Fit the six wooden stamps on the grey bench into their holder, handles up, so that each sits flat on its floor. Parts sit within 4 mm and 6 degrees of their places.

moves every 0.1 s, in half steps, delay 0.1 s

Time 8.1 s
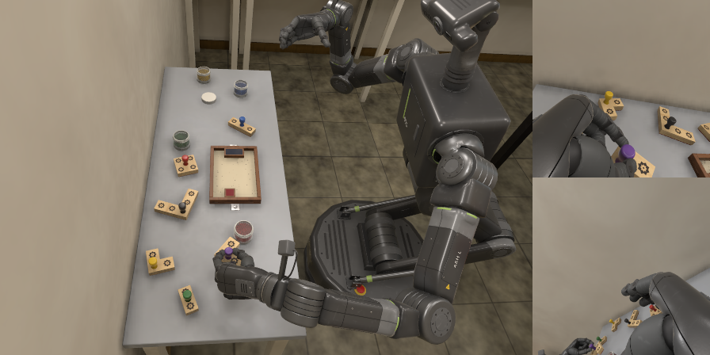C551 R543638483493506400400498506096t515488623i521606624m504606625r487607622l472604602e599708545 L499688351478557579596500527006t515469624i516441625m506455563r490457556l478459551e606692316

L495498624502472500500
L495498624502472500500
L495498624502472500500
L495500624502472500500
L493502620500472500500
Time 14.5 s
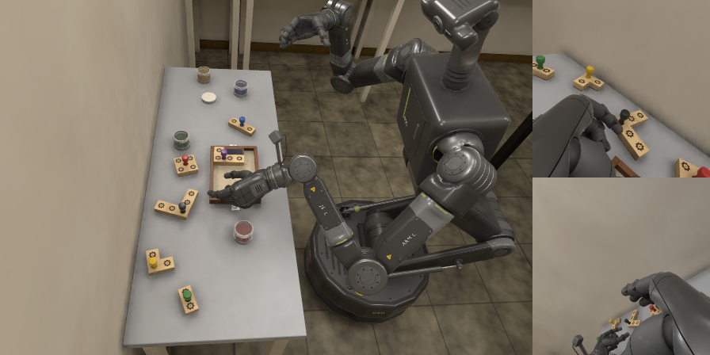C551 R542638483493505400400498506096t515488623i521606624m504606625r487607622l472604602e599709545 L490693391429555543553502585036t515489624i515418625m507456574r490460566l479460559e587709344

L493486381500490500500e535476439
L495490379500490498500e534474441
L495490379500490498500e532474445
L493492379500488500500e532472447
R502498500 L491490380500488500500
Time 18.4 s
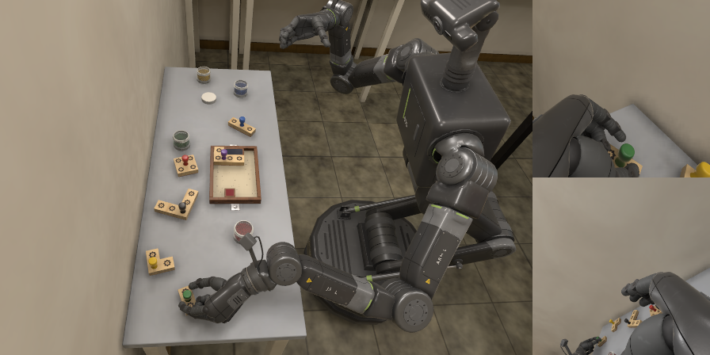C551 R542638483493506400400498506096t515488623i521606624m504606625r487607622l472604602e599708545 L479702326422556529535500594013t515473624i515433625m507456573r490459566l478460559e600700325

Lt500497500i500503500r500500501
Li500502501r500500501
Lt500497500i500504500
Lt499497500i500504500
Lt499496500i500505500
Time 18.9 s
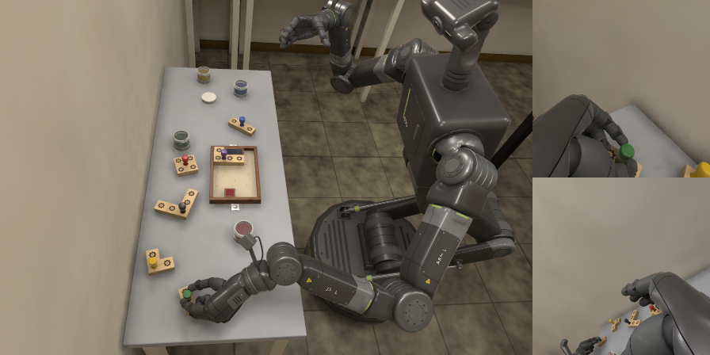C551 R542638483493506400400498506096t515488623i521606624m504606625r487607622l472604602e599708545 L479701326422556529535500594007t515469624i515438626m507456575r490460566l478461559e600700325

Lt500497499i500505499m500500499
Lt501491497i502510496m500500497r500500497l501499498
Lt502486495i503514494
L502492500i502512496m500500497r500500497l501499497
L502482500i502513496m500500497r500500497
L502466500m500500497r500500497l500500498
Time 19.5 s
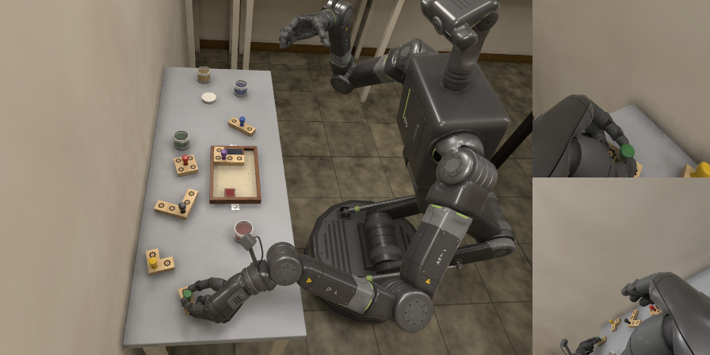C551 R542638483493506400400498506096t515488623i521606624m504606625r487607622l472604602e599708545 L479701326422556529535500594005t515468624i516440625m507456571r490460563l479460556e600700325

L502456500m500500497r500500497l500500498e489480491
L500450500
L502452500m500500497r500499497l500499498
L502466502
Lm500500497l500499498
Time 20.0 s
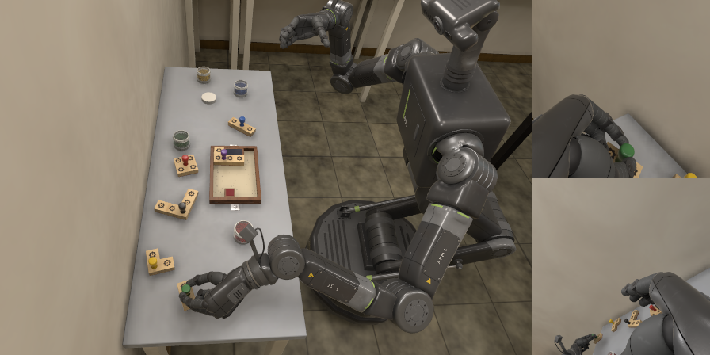C551 R542638483493506400400498506096t515488623i521606624m504606625r487607622l472604602e599708545 L479692325422556529535500594005t515468624i516440625m507456567r490460559l479460553e597696323

Lm500500497r499499498l500499498
hold
L502496500
Lm500499499r500498499
hold
L502496500
hold
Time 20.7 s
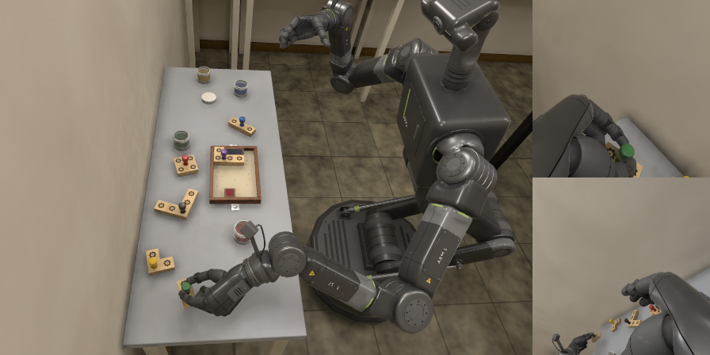C551 R542638483493506400400498506096t515488623i521606624m504606625r487607622l472604602e599708545 L479691325422556529535500594005t515468624i516440625m507455563r490457556l478458551e597696323

hold
L504494519500502500500
L506492541500504500500
L510492576500508500500
L512492598500510500500e486514519
L514494614500512500500e481516526
L513494620500512500500e476518532
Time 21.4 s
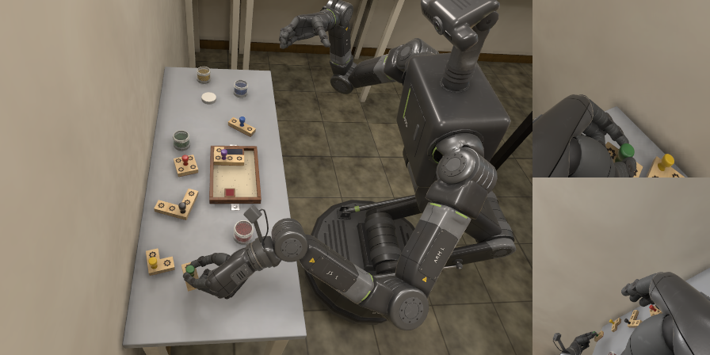C551 R542638483493506400400498506096t515488623i521606624m504606625r487607622l472604602e599708545 L481690340424556533540500592005t515468624i516440625m507455563r490457556l478458551e595699326

L515496622500512500500e474522537
L515498618500512500500
L513500618500514498500
L513500618500514498500
L513500618500512500500e466516551
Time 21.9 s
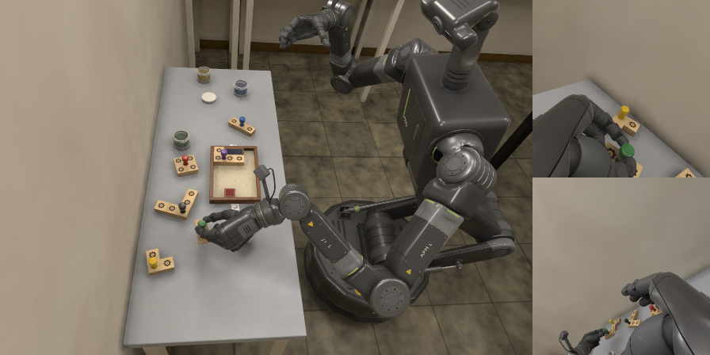C551 R542638483493506400400498506096t515488623i521606624m504606625r487607622l472604602e599708545 L484690369428557540549500587005t515468624i516440625m507455563r490457556l478458551e588704337

L515500618500512500500e468514553
L513500618500512500500e468514557
L514502616500514500500t503488496e469514561
L514504616500512500500e469514563
L514504610500512500500e473510561
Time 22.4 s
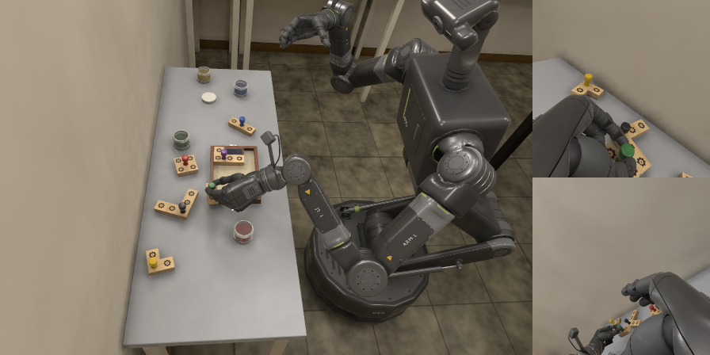C551 R542638483493505400400498506096t515488623i521606624m504606625r487607622l472604602e599708545 L487690397433557547557500582005t516468624i516440625m507455563r490457556l478458551e580707351

L514506598500510500500e478508556
L510506577500508500500e483506546
L507508551500506500500e491506531
L505508533e496504520
hold
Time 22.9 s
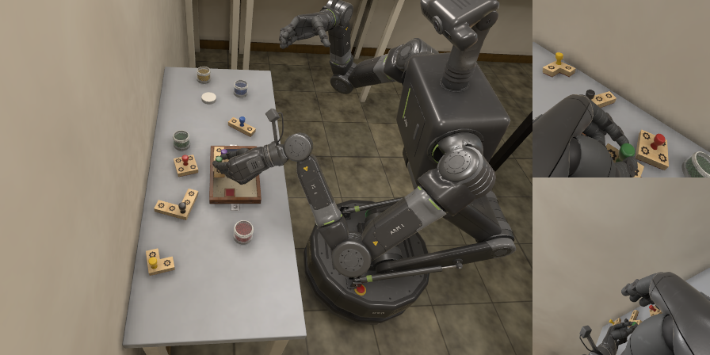C551 R542638483493505400400498506096t515488623i521606624m504606625r487607622l472604602e599708545 L489692417436557551563500578005t517468624i516440625m507455563r490457556l478458551e577709361

hold
L502500498
hold
Lt501487497
hold
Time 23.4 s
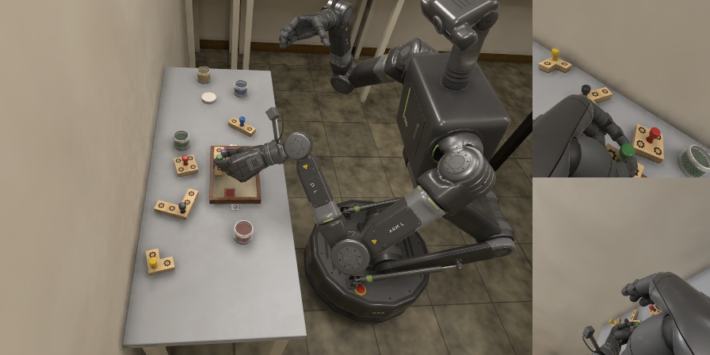C551 R542638483493505400400498506096t515488623i521606624m504606625r487607622l472604602e599708545 L489693418436557552563500578005t517468624i516440625m507455563r490457556l478458551e577709361

hold
L502498496
hold
hold
hold
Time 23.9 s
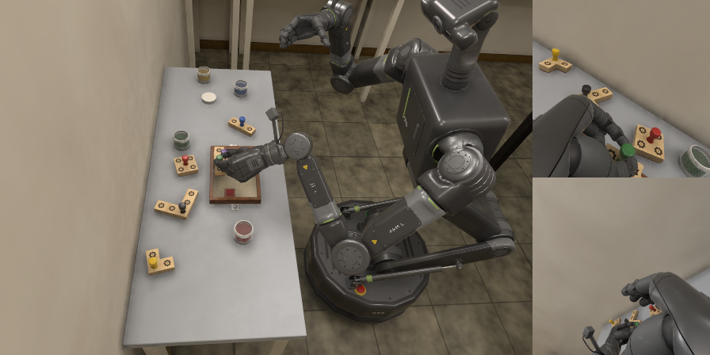C551 R542638483493505400400498506096t515488623i521606624m504606625r487607622l472604602e599708545 L489693418436557552563500578005t517468624i516440625m507455563r490457556l478458551e577709361

hold
L500504498498504502500
L500508496496508504500
L502512496494510503500
L502510496
L502508498
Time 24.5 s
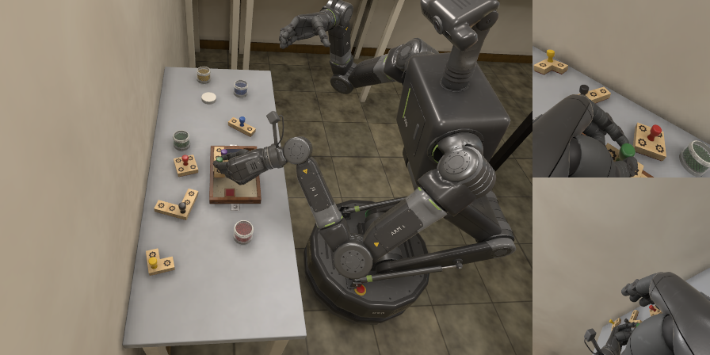C551 R542638483493505400400498506096t515488623i521606624m504606625r487607622l472604602e599708545 L489695418438558553567504574005t517468624i516440625m507455563r490457556l478458551e579710358

L500508500
L502508502
L502510502
L502510500t500487496
L500508498
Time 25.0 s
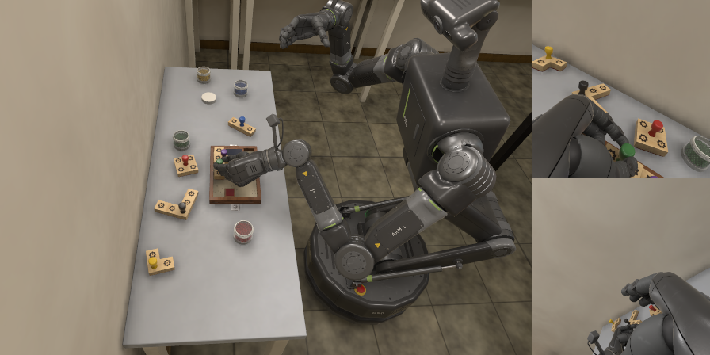C551 R542638483493505400400498506096t515488623i521606624m504606625r487607622l472604602e599708545 L489698418438558553567504574005t516468624i516440625m507455563r490457556l478458551e580711358

L500506498
L498504498
L498504500
hold
L502502500
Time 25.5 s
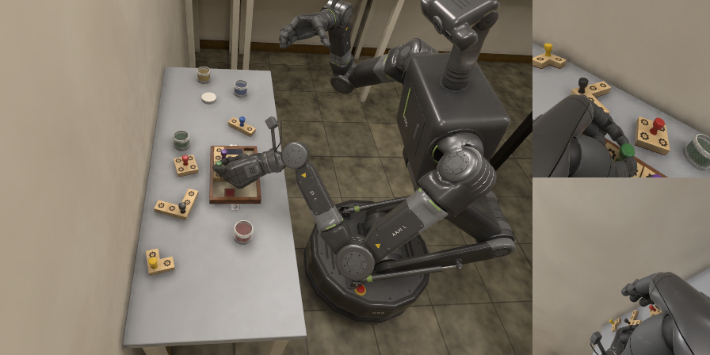C551 R543638483493505400400498506096t515488623i521606624m504606625r487607622l472604602e599708545 L489700418438558553567504574005t516468624i516440625m507455563r490457556l478458551e580711358

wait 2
Lt501488496
Lt500494498i500507498
Lt500501500i500499500
hold
Lt500502500i500499500
Lt500502500i500499500
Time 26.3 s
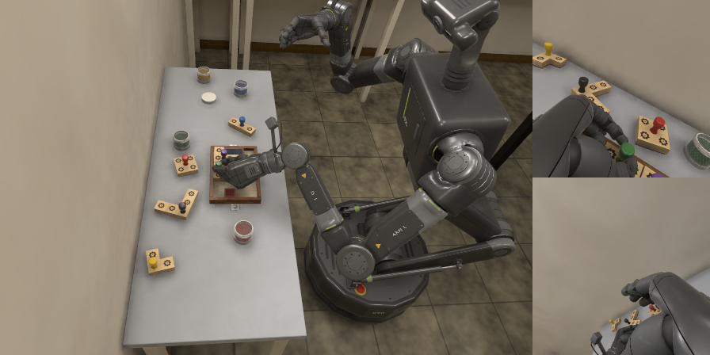C551 R542638483493505400400498506096t515488623i521606624m504606625r487607622l472604602e599708545 L489700418438558553567504574008t516469624i516437626m507455563r490457556l478458551e581711358

Lt500503500i500497500
Lt500505500i500494499m500500502r500501502l500500502
Lt499504500m500501507r500502506l500501503
Li499497500m499501508r500501504l501502506
Lt499502500m499501508r500503504l500501504
L499494490500496500500m500500502r500502504l500500503
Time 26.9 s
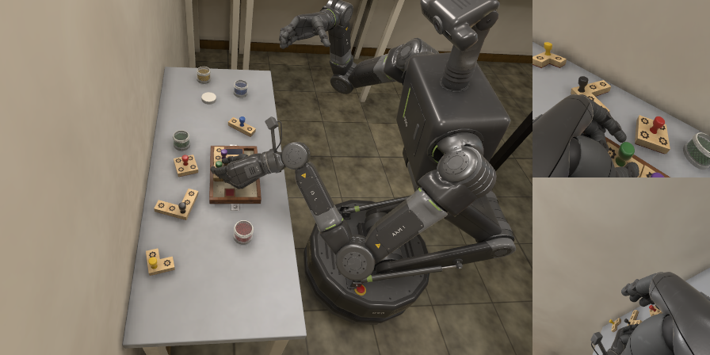C551 R542638483493505400400498506096t515488623i521606624m504606625r487607622l472604602e599708545 L489700418438558553567504574016t515474624i515431625m506456570r490459561l478460556e581711358

L496492477500492500500i500499500m500500502l500500502
L489486455500482500500t500504500i500496500m500500502e493492493
L479484431500472498500t500501500i500499500r500500502e491488493
L471480412500462498500t500505500i500495500l501500501e486486497
L468480402500458498500t500510500i500491500r500499501e484486498
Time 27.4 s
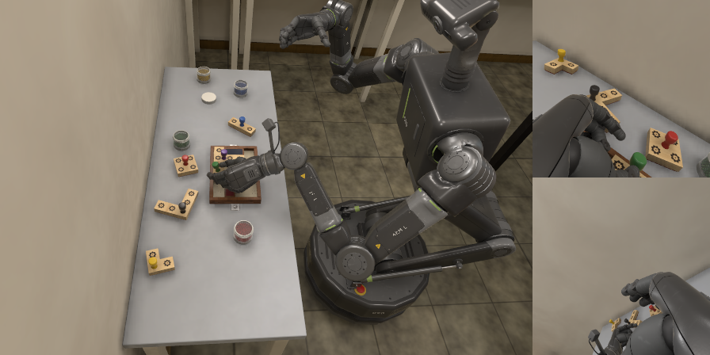C551 R542638483493505400400498506096t515488623i521606624m504606625r487607622l472604602e599708545 L486698409432558544556503583020t515478624i515428625m506457574r490461565l478460558e579710357

L469484400500456498500t500511500i500490500r500499501l500501501e482484500
L467482400500456498500l500501501e480480502
L467482400502456498500t500503500e477478504
L467484400502458498500e473476505
L466486402500458496500e471472507
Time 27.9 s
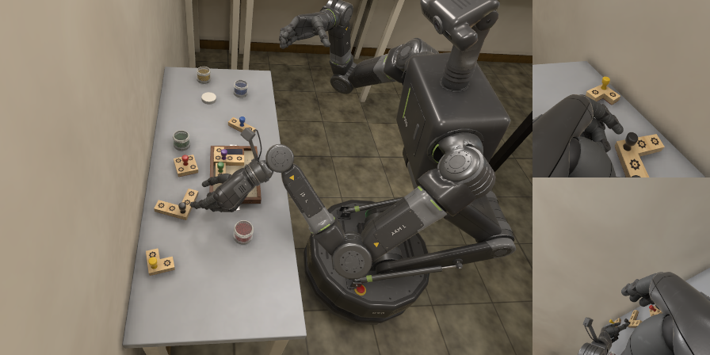C551 R542638483493505400400498506096t515488623i521606624m504606625r487607622l472604602e599708545 L477694384421559518524501597036t515489624i515418626m506456574r490460566l479461560e574705357

L464484402500456498500e469468509
L464484402500456498500e467462510
L464488402502456498500e464460512
L464488406502460498500
L469490416502464498500
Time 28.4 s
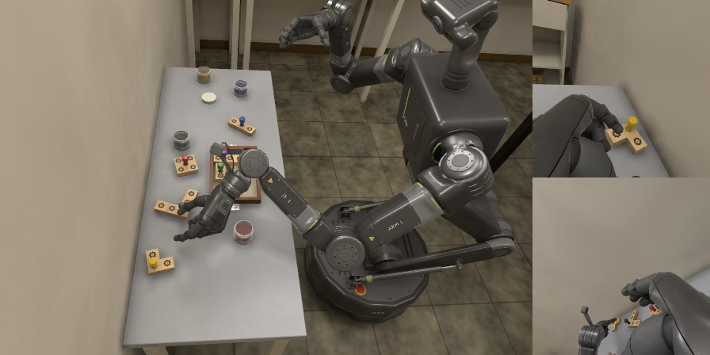C551 R542638483493505400400498506096t515488623i521606624m504606625r487607622l472604602e599708545 L468691359421561491489500599037t515489624i515418626m506456574r490460566l479461560e566696360

L475492433500472500500
L483496456500480500500
L491500475500488500500
hold
hold
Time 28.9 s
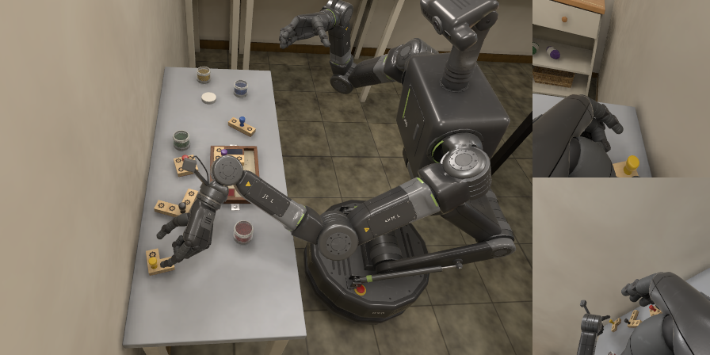C551 R542638483493505400400498506096t515488623i521606624m504606625r487607622l472604602e599708545 L463691347425562477471500596037t515489624i515418626m506456574r490460566l479461560e562691362

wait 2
Lt500498500
L496506498t500497500i500502500
L492518497t500493500i500506500m500500499r500500499l500500499
L485532494t500495500i500505500m500500501r500500499l501500500
L483540494t500496500i500505500m500500501r499500500
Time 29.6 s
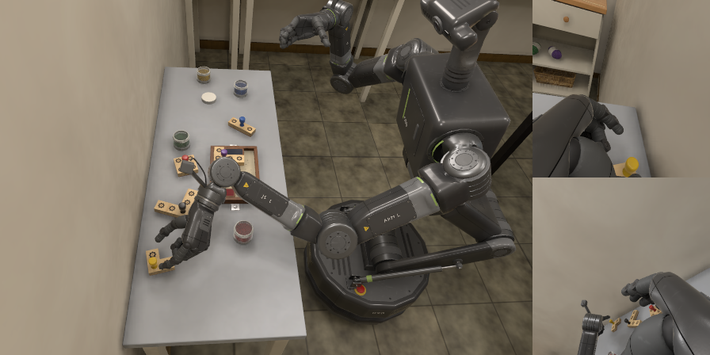C551 R542638483493505400400498506096t515488623i521606624m504606625r487607622l472604602e599708545 L462693346425562477470500596030t515484624i515422626m506456573r490460566l479461559e562691363

L481538494t500497500i500505500r500500501
L485530494t500497500i500505500
L490520495t500496500i500505500
L496512498t500496500i500504500
Lt500496500
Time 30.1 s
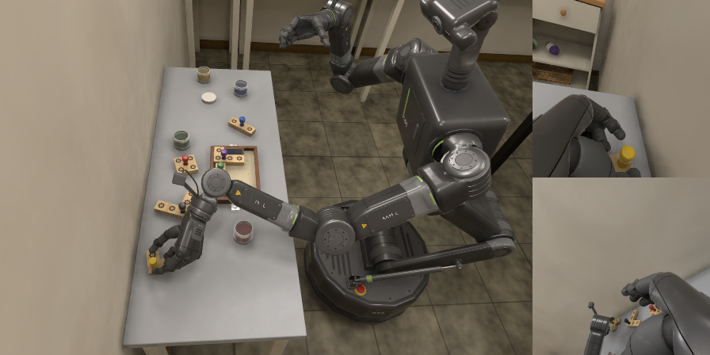C551 R542638483493505400400498506096t515488623i521606624m504606625r487607622l472604602e599708545 L458701345425562477470500596021t515479624i515429626m506457575r490460566l479461560e561691365

L500500500t500499500i500503500
Lt500494499i500508498m500500498r500500498l500500499
Lt500496500i500505500m500500499r500500499l499500500
Li500504500m500500501
Lt500498501i500502501m500500501r500500501
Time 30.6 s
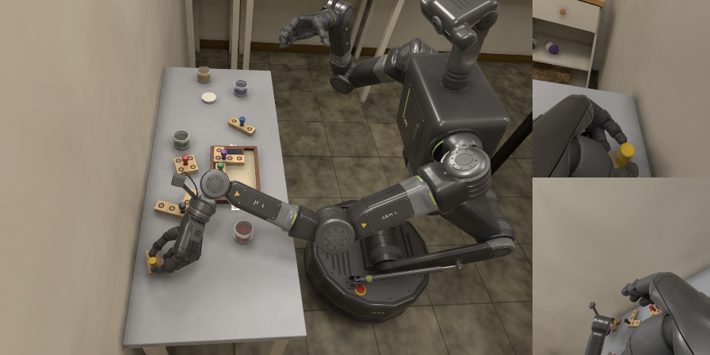C551 R542638483493505400400498506096t515488623i521606624m504606625r487607622l472604602e599708545 L457702345425562477471500596012t515473624i516436625m506457573r490460565l478461559e561691365

Lt500497500i500504500l501500500
Lt500495500i500505500
Lt499495500i500506500
Lt500499500i500502500
Lt500495498i501506497m500500499r500500499l500500499
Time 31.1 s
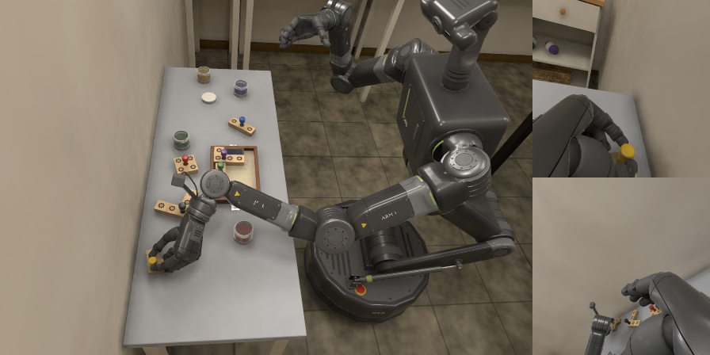C551 R542638483493505400400498506096t515488623i521606624m504606625r487607622l472604602e599708545 L457702345425561477471500596007t515470625i515439626m506457574r490460566l479461560e561691365

L502498498t501489496i502512495m500500497r500500497l500500497
Lt501485495i502514495l501500497
L502492498i502513496m500500497r500500497
L502486498m500500497r500500497l501499497
L502474500m500500497r500500497
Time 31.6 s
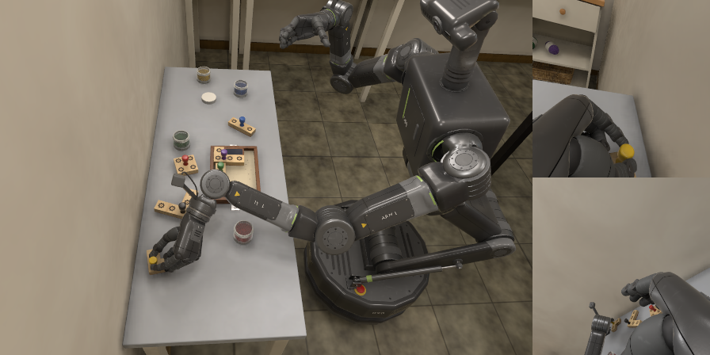C551 R542638483493505400400498506096t515488623i521606624m504606625r487607622l472604602e599708545 L457701345425562477471500596005t515469624i516441625m506456571r490460563l479461557e561690365

L502462500t502487496m500500497r500500497l500500498
L502452500m500500497r500500497l500500498
L502450498e491478493
L502460498m500500497r500499498l500499498e493480493
L502476498
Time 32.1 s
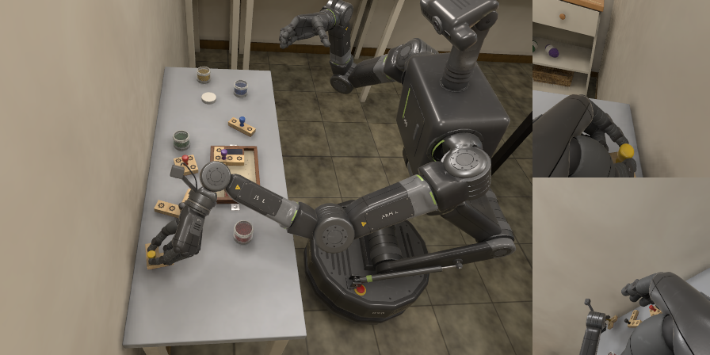C551 R542638483493505400400498506096t515488623i521606624m504606625r487607622l472604602e599708545 L457692345425561477471500596005t515469624i516441625m507456567r491460558l479460553e559686364

Lm500500497
Lm500499498r499499499l500499499
hold
L502498500500502500500
L505494507500506500500r500498499
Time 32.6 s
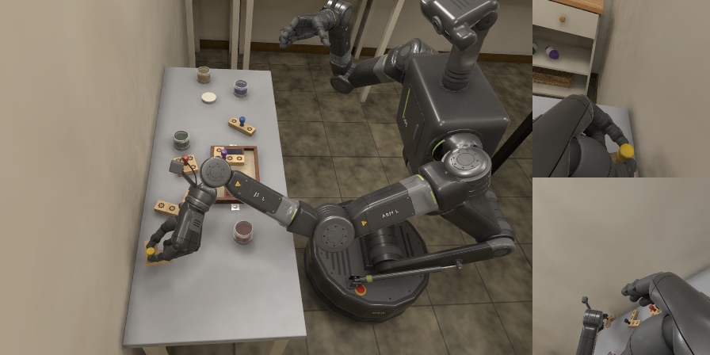C551 R542638483493505400400498506096t515488623i521606624m504606625r487607622l472604602e599708545 L457691345425562477471500596006t515469624i516441625m507455563r490459557l478459551e559686364

L511492513500514500500
L519488526500524500500
L524488535500534500500
L528488541500540500500
L528490543500542500500
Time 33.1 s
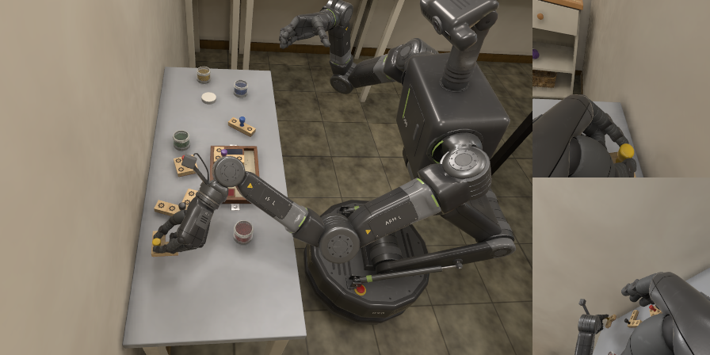C551 R543638483494505400400498506096t515488623i521606624m504606625r487607622l472604602e599708545 L461689352422562493491500600006t515469624i516441625m507455563r490457556l478459551e565693358

L528490543500540500500
L527490545500540500500e530520465
L527490545500540500500
L527492545500542500500
L526492543500542500500
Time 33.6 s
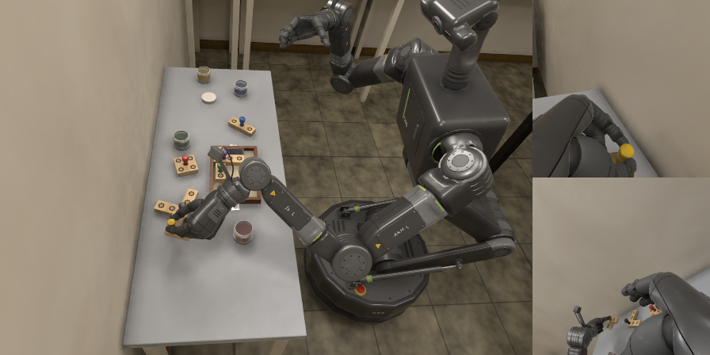C551 R542638483494505400400498506096t515488623i521606624m504606625r487607622l472604602e599708545 L467687364424562519524500597006t515469624i516441625m507455563r490457556l478459551e572698350

L526494543500542500500
L526494543500540500500
L525492545500540500500
L525494545500540500500e519500470
L525494545500542500500
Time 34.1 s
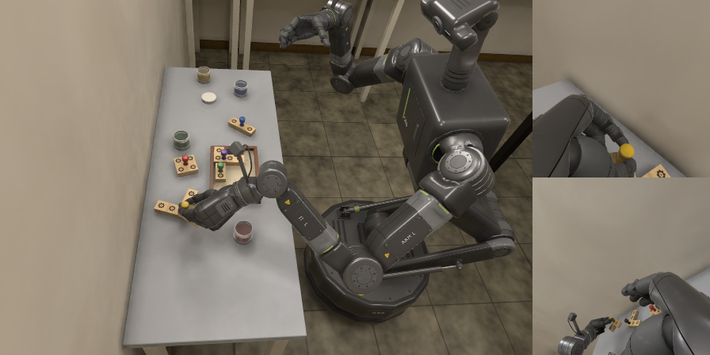C551 R542638483493505400400498506096t515488623i521606624m504606625r487607622l472604602e599708545 L473686376434562543555501584006t515469624i516441625m507455563r490457556l478459551e577700344

L524496543500542500500
L523496545502540500500
L523498545502540500500
L523498547500542500500
L523500545500542500500t503487497
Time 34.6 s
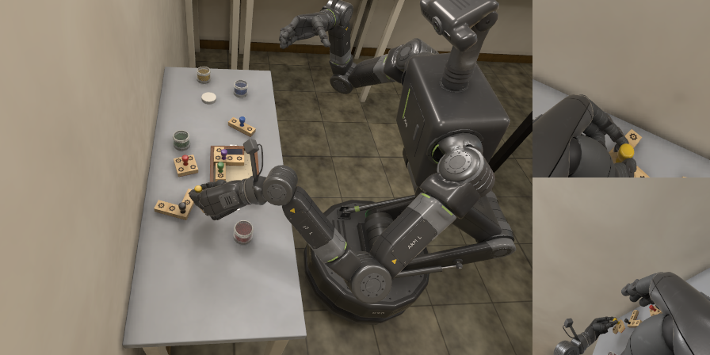C551 R542638483493505400400498506096t515488623i521606624m504606625r487607622l472604602e599708545 L479686388452562562580501560006t515469624i516441625m507455563r490457556l478459551e580699339

L523502547500540500500
L523506547500540500500
L523506547500540500500
L521508545500540500500e499490492
L522512543500538500500
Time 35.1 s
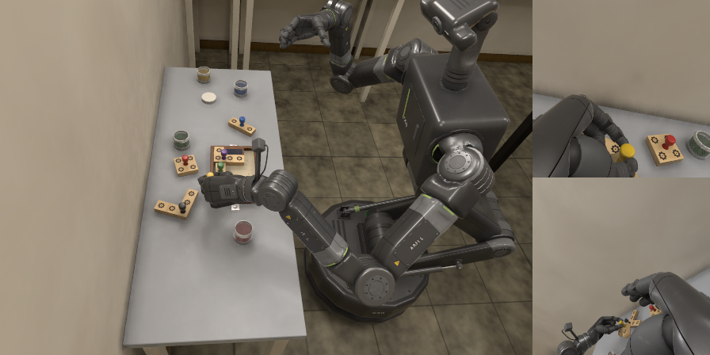C551 R542638483493506400400498506096t515488623i521606624m504606625r487607622l472604602e599708545 L485688399475562574595501531006t516469624i516441625m507455563r490457556l478459551e581698337

L518520538500534500500
L517524532502528500500
L512526521502518500500
L507520511500510500500
L504512502
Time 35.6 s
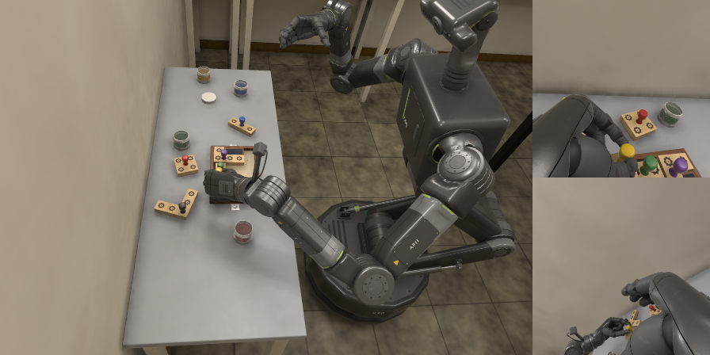C551 R542638483493505400400498506096t515488623i521606624m504606625r487607622l472604602e599708545 L489693406491562578599500511006t516469624i516441625m507455563r490457556l478459551e581699338

L502502500
hold
Lt500487496
hold
hold
hold
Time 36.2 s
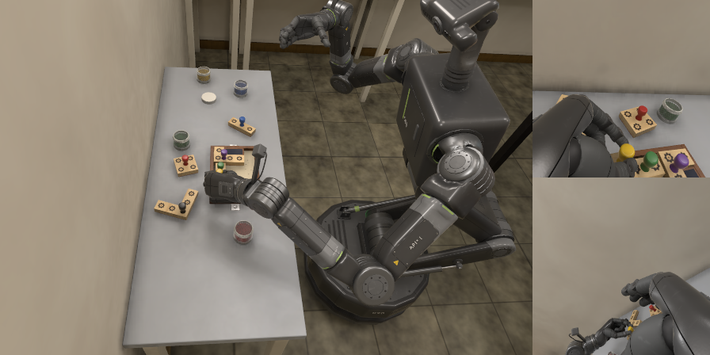C551 R542638483493506400400498506096t515488623i521606624m504606625r487607622l472604602e599708545 L489694406491562578599500511006t516469624i516441625m507455563r490457556l478459551e581699338

L502496500
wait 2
L500500500500502502500
L498502500500508502500
L498506500502510502500
L500508498
L502510500500502502500
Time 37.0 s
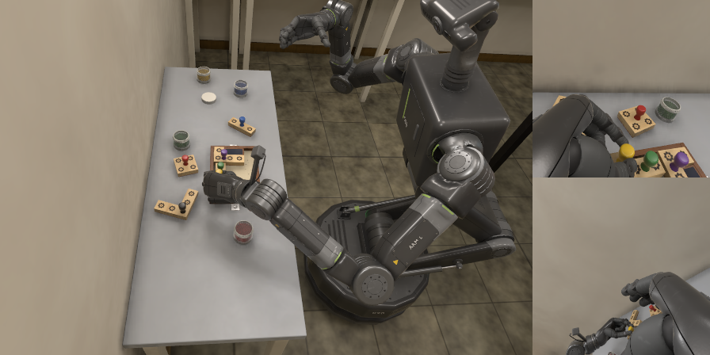C551 R542638483493506400400498506096t515488623i521606624m504606625r487607622l472604602e599708545 L489695406494562578600501506006t515469624i516441625m507455563r490457556l478459551e581699338

L502510500
L502512502
L502498500500500500500
hold
hold
